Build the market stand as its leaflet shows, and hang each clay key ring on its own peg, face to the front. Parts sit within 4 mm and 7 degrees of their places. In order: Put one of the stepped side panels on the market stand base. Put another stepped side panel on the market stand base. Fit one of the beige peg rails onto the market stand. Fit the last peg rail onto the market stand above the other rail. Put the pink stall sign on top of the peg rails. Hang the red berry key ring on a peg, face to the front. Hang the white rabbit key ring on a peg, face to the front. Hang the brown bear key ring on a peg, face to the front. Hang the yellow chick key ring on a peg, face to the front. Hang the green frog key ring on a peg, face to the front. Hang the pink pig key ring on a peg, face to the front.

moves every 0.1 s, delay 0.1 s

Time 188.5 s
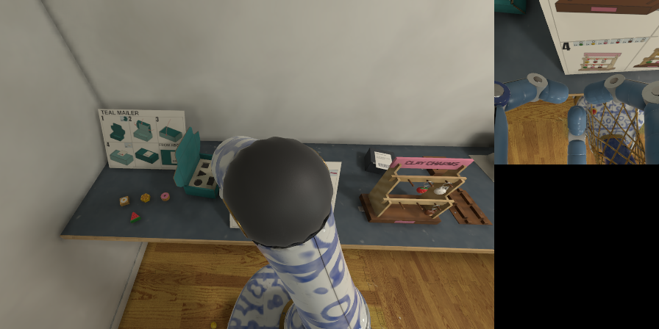C548 R489657352502595533582517446016t500483633i513508633m487508632e506539277 E502548

Rt500504500i496497500m504497500
Rt500504500i496498500m504498500
Rt500505500i495498500m504498500
Rt500505500i495498500m504498500
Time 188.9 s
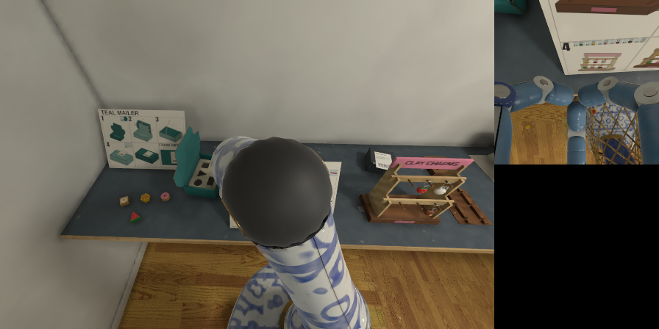C548 R489657352502594533582517446005t500488633i509505633m491505632e505539277 E502548

Rt500505500i496497500m504498500
Rt500505500m504498500
Rt500502498i496498497m503498497
Rt500503497i495497496m505497496
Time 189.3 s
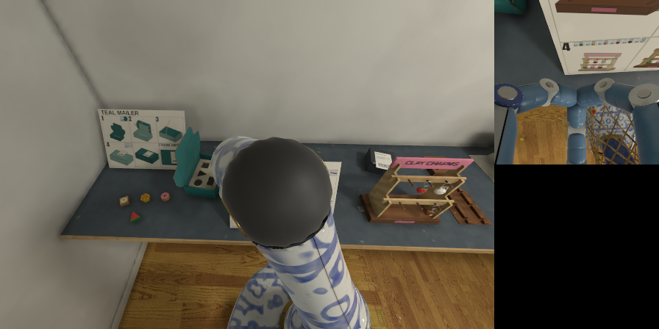C548 R489657352502594533582517446000t500493634i507504634m493504634e505539277 E502548

Rt500503497i494497496m505497496
Ri495497497m505497497 B500501502
B501502506
B502503512
B502505518
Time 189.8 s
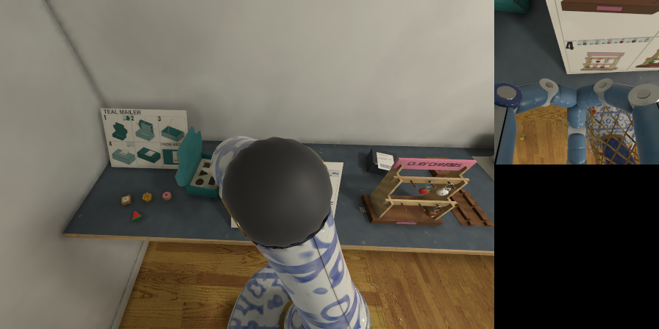C548 R489657352502594533582517446000t500492633i506504634m493504633e505539278 E502548

B503507523
B504508529
R500500500m504497497 B504509535
B504511540
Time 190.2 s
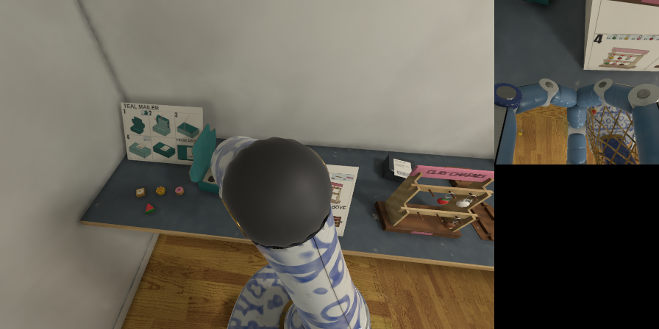C548 R489657352502595533582517446000t500492633i506504634m493504633e506539277 E502548

Ri496497497 B505513544
B506514549
B507516554
B507517558
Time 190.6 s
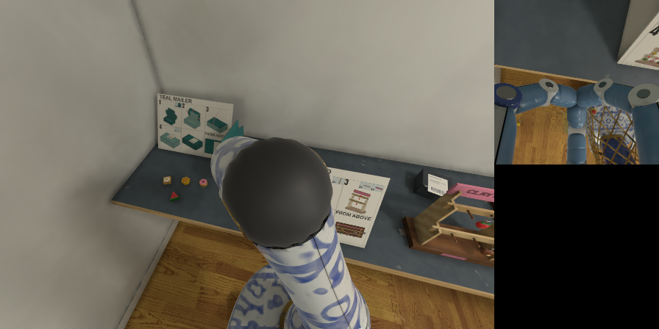C548 R489657352502595533582517446000t500492633i506503634m493504633e507539277 E502548

B507518562
B507519566
Rm503497497 B508520570
B508521573
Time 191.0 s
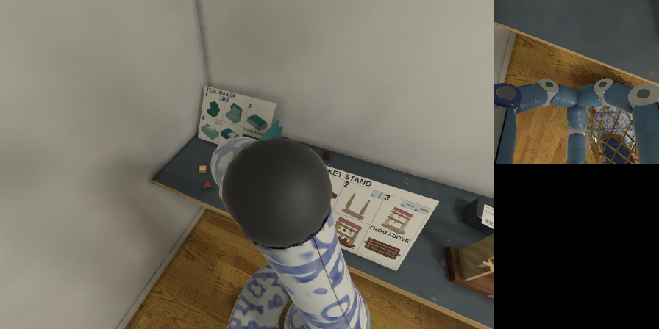C548 R489657352502595533582517446000t500492633i506503634m493504633e507539278 E502548

B508522575
B508522577
B509523579
B509524582
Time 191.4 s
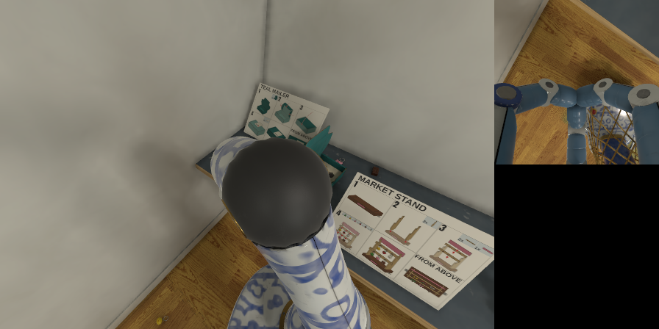C548 R489657352502595533582517446000t500492633i506503634m493504633e508539278 E502548

B509524583
Rt500503498 B509524583
B509524583
B509524583
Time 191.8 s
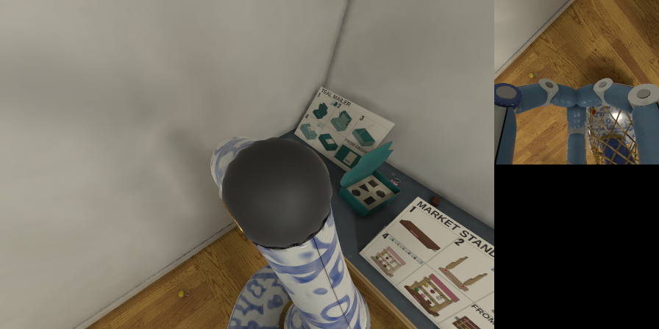C548 R489657352502595533582517446000t500492633i506503634m493504633e508539278 E502548

B509524584
B509524583
B509524581
B509523580
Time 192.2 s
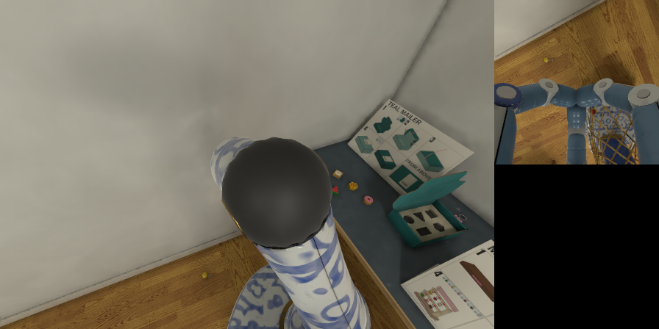C548 R489657352502595533582517446000t500492633i506503634m493504633e508539278 E502548

B508522578
Ri497498497 B508522575
B508521572
B508520569
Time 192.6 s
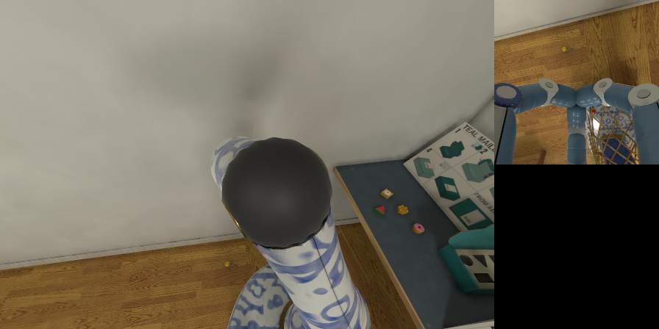C548 R489657352502594533582517446000t500492633i506503634m493504633e508539278 E502548

B508519566
B507518562
B506517559
B506515554
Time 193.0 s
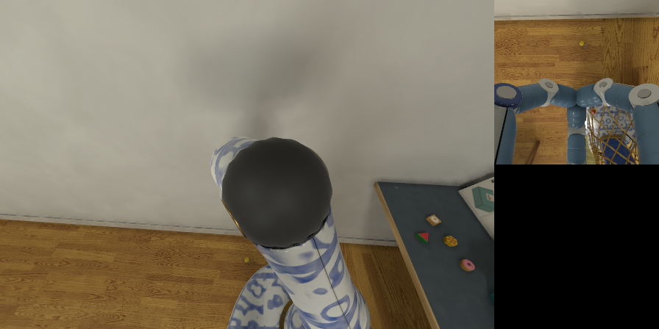C548 R489657352502595533582517446000t500492633i506503634m493504633e505539277 E502548

B506514549
B506513544
B505512540
B504510535
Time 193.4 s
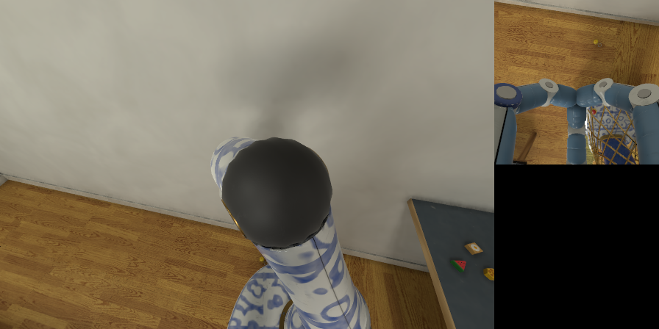C548 R489657352502595533582517446000t500492633i506503634m493504633e507539277 E502548

B503508529
B503506523
B502505518
B502504512
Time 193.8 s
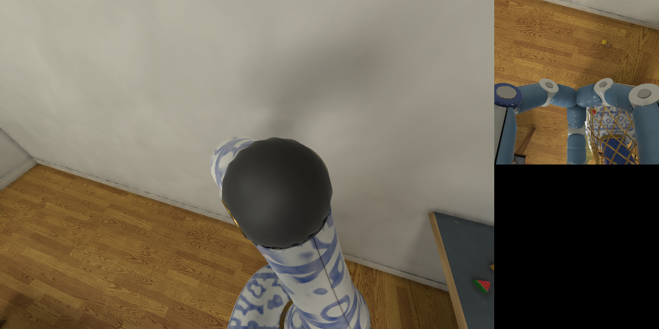C548 R489657352502594533582517446000t500492633i506503634m493504633e506539277 E502548

B501502506
hold
hold
hold
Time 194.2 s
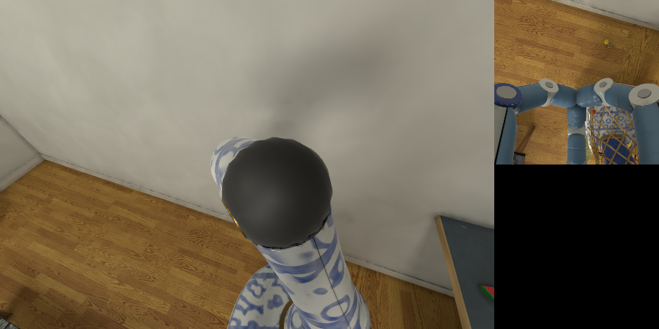C548 R489657352502594533582517446000t500492633i506503634m493504633e505539277 E502548

hold
R500502501t500500499i499499498m500499498
R500504501t500490501i509505500m491504500
R500503501t500479500i519511500m481510500
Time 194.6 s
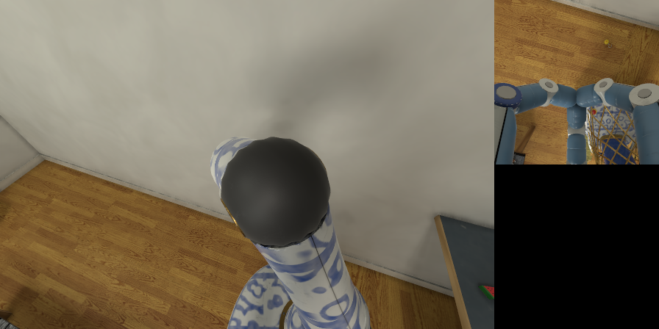C548 R489658353502595533582517446000t500492633i507504633m493504633e505540278 E502548

Rt500477501i521512500m479512500
hold
Rm492505500
Rm498502500
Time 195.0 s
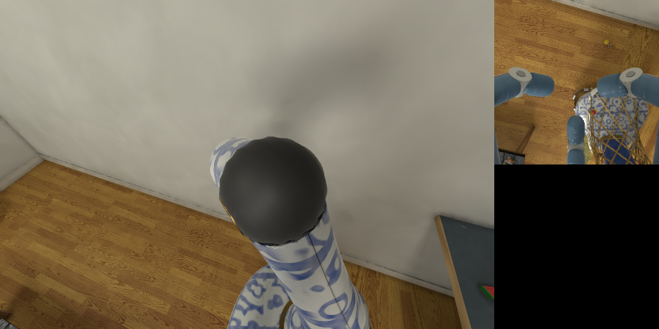C548 R489658353502594533582517446046t500468634i527515633m473515632e505540278 E502548

R500501500
R500504500t500501499e500505500
R500508500i499500500e501509500
R501511500e501512500
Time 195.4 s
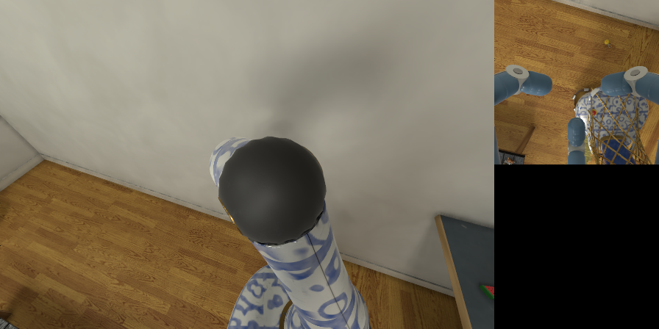C548 R489658353502595533582517446049t500468633i528516633m472516633e505539278 E502548

R501513500e500514500
R500516500e500517500
R500520500e499520500
R500523500e499521501
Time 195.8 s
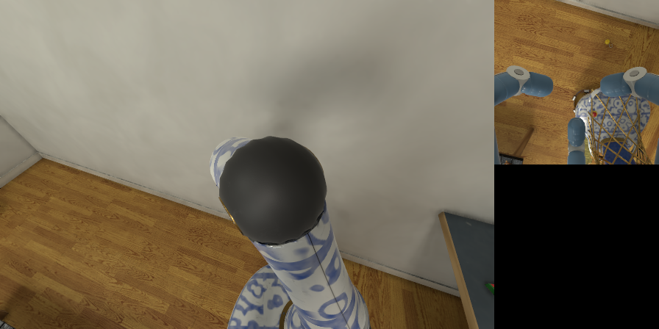C548 R489658353502595533582517446048t500468633i527516633m472516633e505540278 E502548

R500525500e498522503
R500523500e498521502
R500519500e500520500
R500519500e500520500
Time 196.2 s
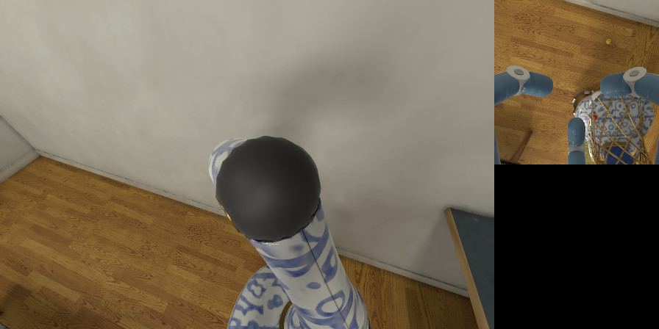C548 R489660353502595533582517446048t500468633i527516633m472516633e504540279 E502548

R500520500e500520500
R500520500e500520500
R500520500e500520500
R500519500e501520500
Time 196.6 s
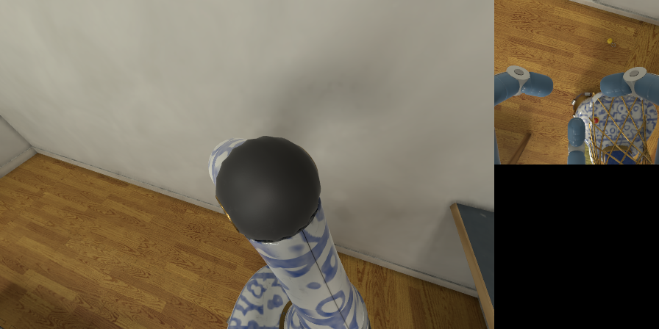C548 R489660353502595533582517446048t500468633i527516633m472516633e504539279 E502548

R500519500e501520500
R500519500e500520499
R500521500e500521500
R500522500e500521501
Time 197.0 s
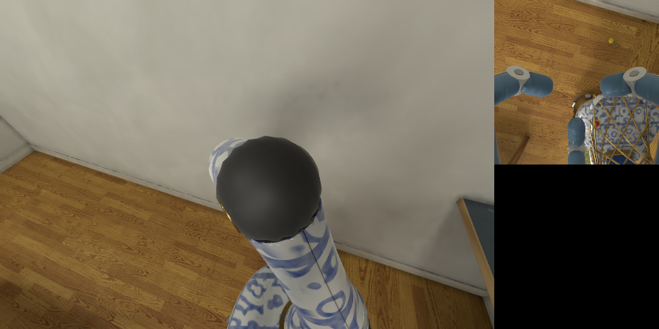C548 R489660353502594533582517446048t500468633i527516633m472516633e504539279 E502548

R501520500e500520500
R501519500e500520499
R500519500e501520499
R500521500e500521500
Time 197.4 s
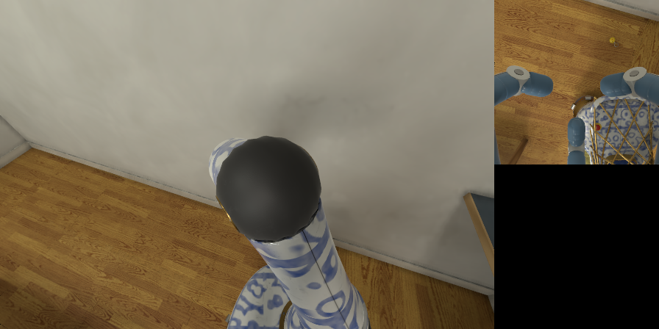C548 R489660353502594533582517446048t500468633i527516633m472516633e504539279 E502548

R500520500e500521500
R500521500e500521500
R500521500e500521500
R500521500e500521500
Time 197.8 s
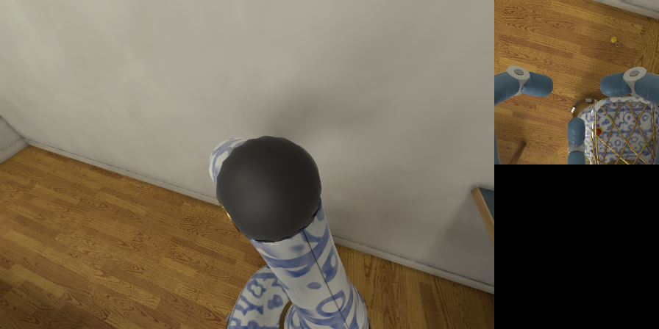C548 R489660353502595533582517446048t500468633i527516633m472516633e504539279 E502548

R500520500e500520499
R500520500e500520500
R500520500e500520500
R500520500e500520500
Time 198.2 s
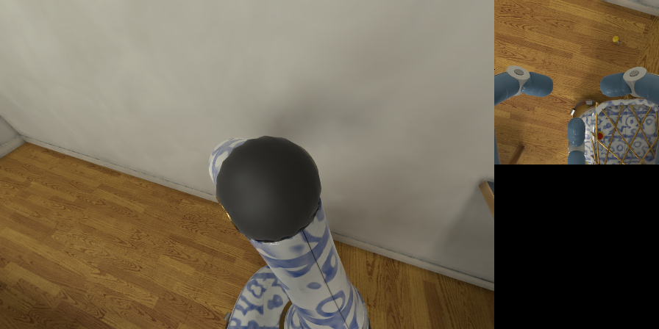C548 R489660353502594533582517446048t500468633i527516633m472516633e504539279 E502548

R500519500e501520499
R500521500e500521500
R500521500e500521500
R500520500e500520500
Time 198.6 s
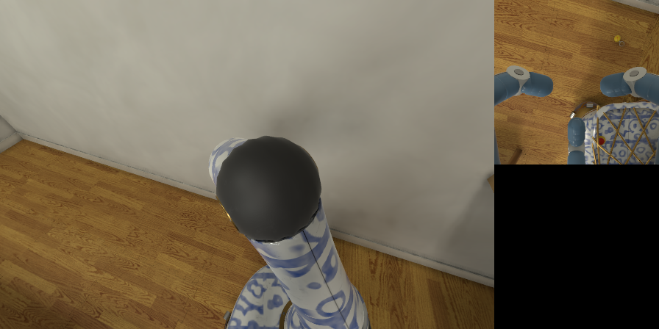C548 R489660353502594533582517446048t500468633i527516633m472516633e504539279 E502548

R500519500e500520500
R500520500e500520500
R501520500e500520500
R501519500e500520500
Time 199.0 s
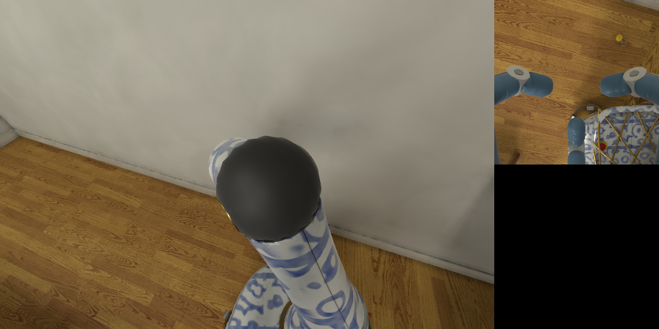C548 R489660353502594533582517446048t500468633i527516633m472516633e504541279 E502548

R500519500e500520500
R500520500e500520500
R500520500e500520500
R500518500e501519499
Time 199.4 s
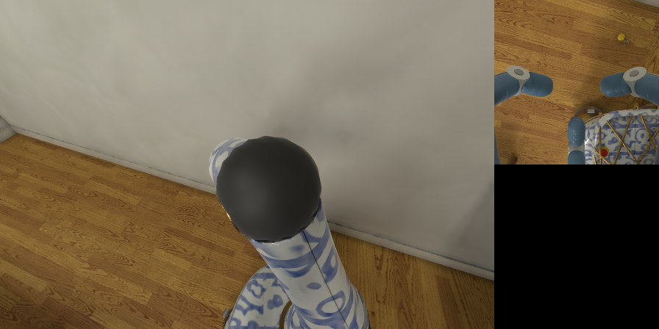C548 R489660353502594533582517446048t500468633i527516633m472516633e504539279 E502548

R500516500e502518498
R500513500e503517497
R500510500e502513498
R500507500e500507500
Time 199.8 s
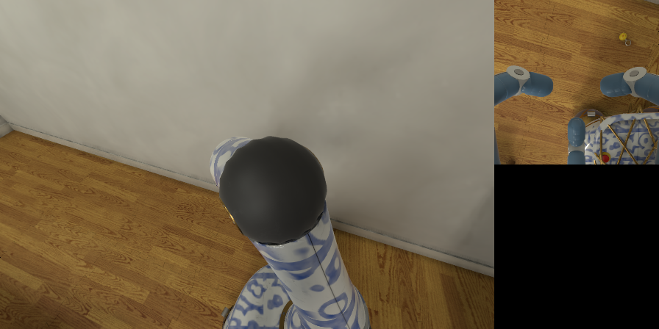C548 R489658353502595533582517446048t500468633i527516633m472516633e505539278 E502548

R500504500e499503500
hold
hold
hold
R500502500
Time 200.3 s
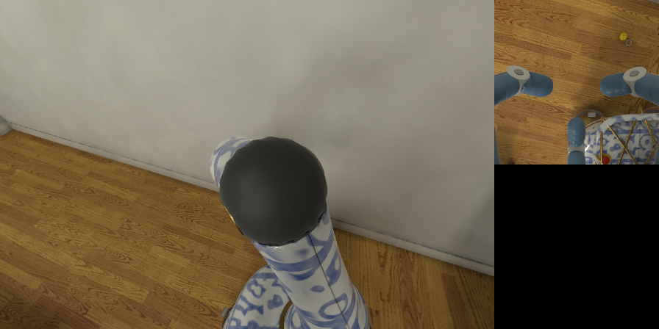C548 R489658353502594533582517446048t500468633i527516633m472516633e505540278 E502548

R500506500e500506500
R500513500e501514500
R500519500e501519500
R500524500e498522502
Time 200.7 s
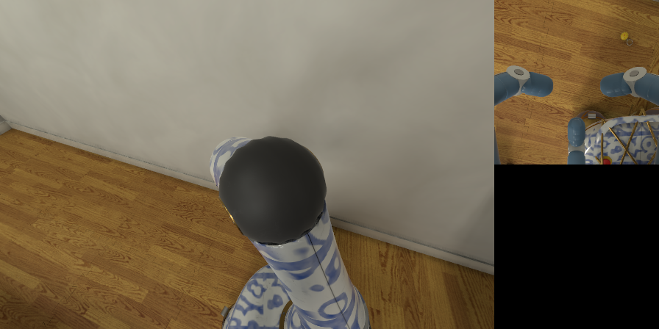C548 R489658353502595533582517446048t500468633i527516633m472516633e505539278 E502548

R500525500e497522502
R500523500e498521502
R500519500e500519500
R500518500e501519500
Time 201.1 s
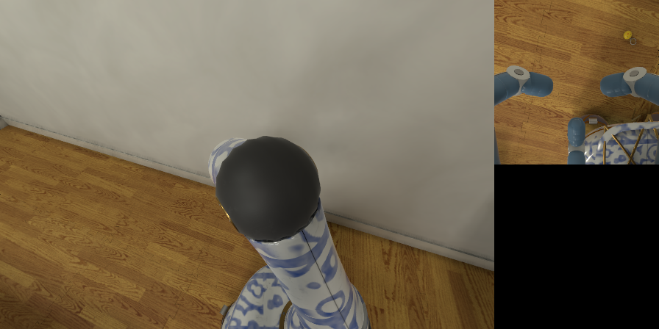C548 R489660353502595533582517446048t500468633i527516633m472516633e504540279 E502548

R500519500e501519500
R500520500e500520500
R500520500e500520500
R500520500e500520500
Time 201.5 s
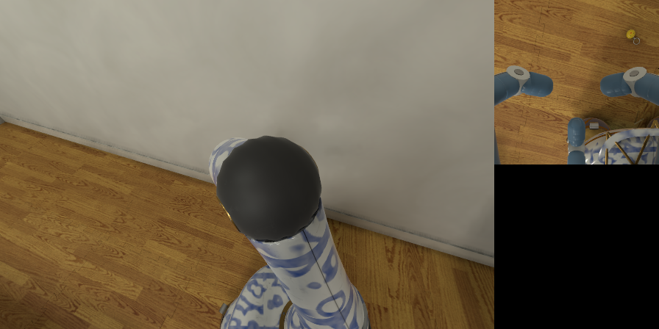C548 R489660353502594533582517446048t500468633i527516633m472516633e504539279 E502548

R500519500e500520499
R500520500e500520499
R500518500e501520499
R500513500e504517496
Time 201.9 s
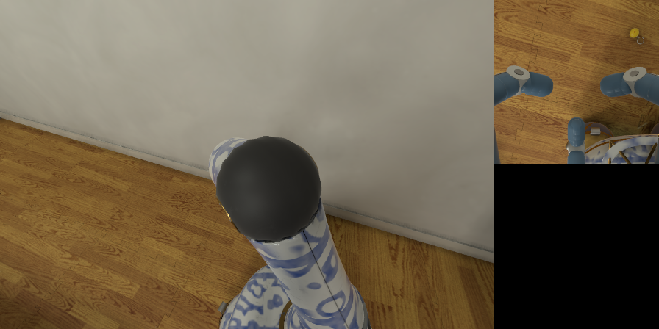C548 R489660353502594533582517446048t500468633i527516633m472516633e504541279 E502548

R500506500
hold
hold
hold
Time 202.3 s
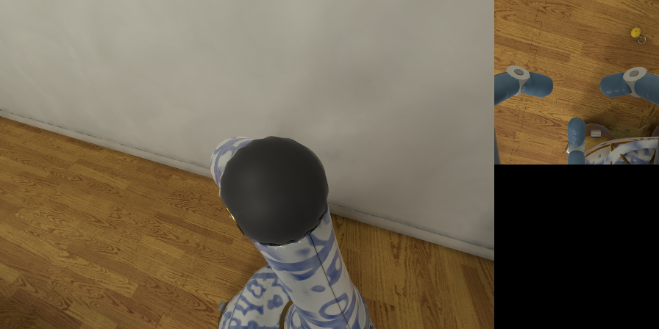C548 R489658353502594533582517446048t500468633i527516633m472516633e505540278 E502548

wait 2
R501501500500499499500
R502502502500496498500
R502503505500493496500
R503504507499489494500
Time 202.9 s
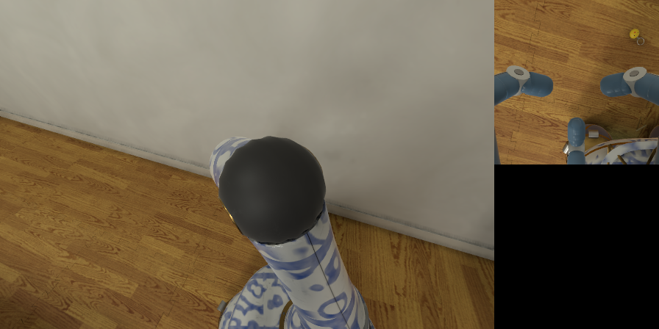C548 R490659353502594533584516448048t500468633i527516633m472516633e505540279 E502548

R504506509499486493500
R506507512499483492500e492508510
R507509513498480490500e490510512
R509511514497477488500e491510516
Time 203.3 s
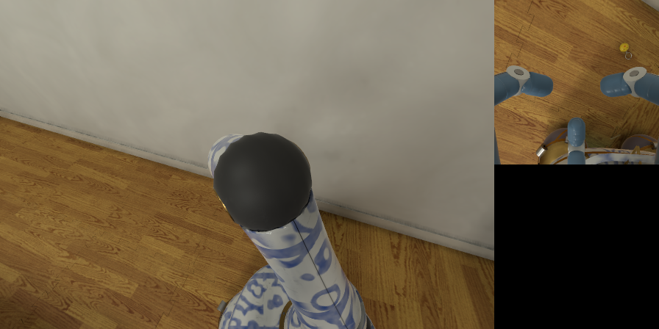C548 R492661357506595532594505467048t500468633i527516633m472516633e502542283 E502548

R510514516496474487500e491512519
R511516517495471486500e492514521
R513518517494468486500e494515523
R515520517492466486500e495517525
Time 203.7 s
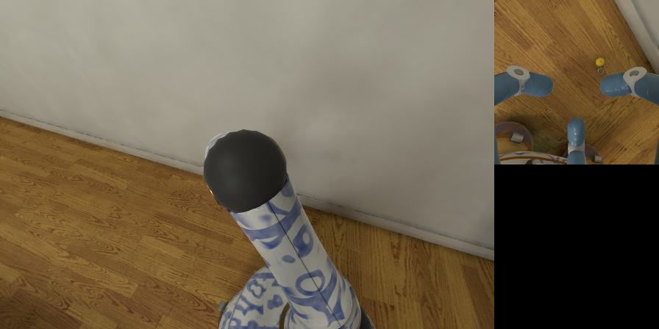C548 R496667364513595529599484506048t500468633i527516633m472516633e498548291 E502548

R517523518490465485500e497519528
R519526517489463486500e499521530
R520528516488461487500e502522530
R521530515486461488500e505523531
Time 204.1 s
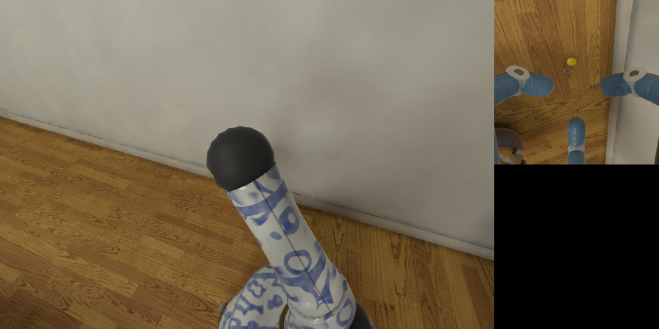C548 R504678372520595524575469559048t500468633i527516633m472516633e497556303 E502548

R523532513485460489500e508525532
R524534511484459490500e512526532
R524535510484459492500e515527531
R525535507483460494500e517528529
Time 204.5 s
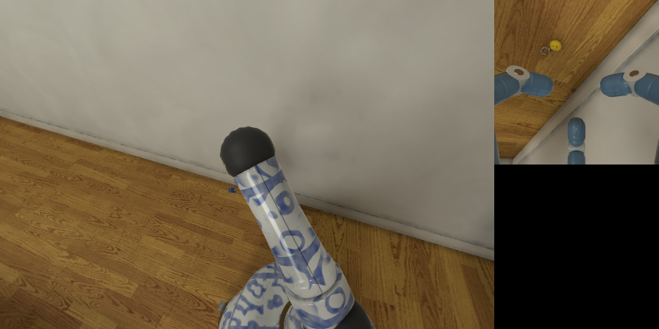C548 R514692378526595515520479596048t500468633i527516633m472516633e500568318 E502548

R525536505483460496500e520528527
R524536503483460498500e523528526
R524535501483462500500e525528524
R524535500484464501500e526529521
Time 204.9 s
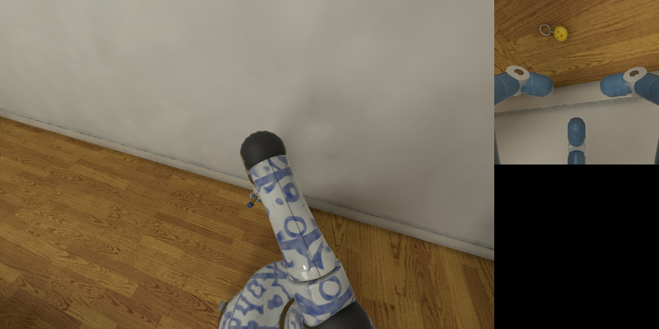C548 R525709380527596505459507591048t500468633i527516633m472516633e509581330 E502548

R522534498486465503500e526528518
R521532496487466504500e526526515
R519529495488469505500e526524512
R518527495489471506500e525523510
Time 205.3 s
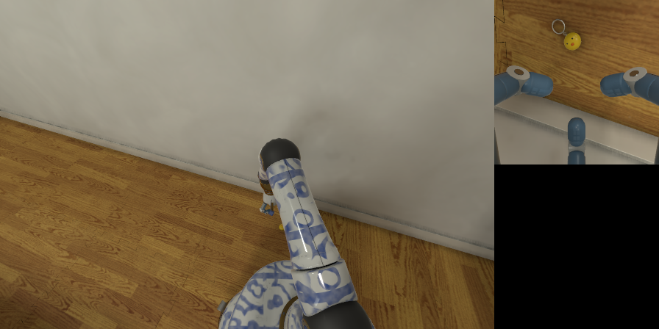C548 R534722379524597496422521559048t500468633i527516633m472516633e520593338 E502548

R516525495491474506500e524522508
R514523495492476506500e523520506
R513520495493479506500e520518504
R511517495495482505500e516516503
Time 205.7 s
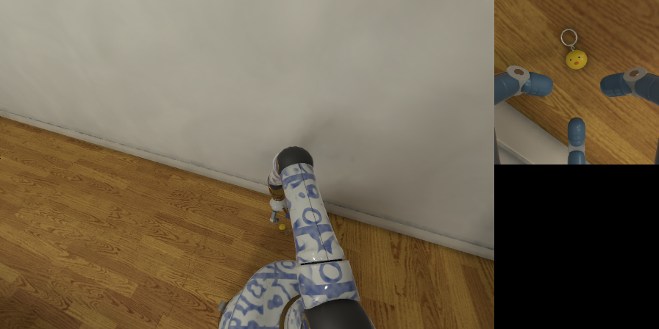C548 R543736376518598488403520512048t500468633i527516633m472516633e531604342 E502548

R509514495496485505500e515513502
R508511496497488504500
R506509497498491503500
R504506498498494502500
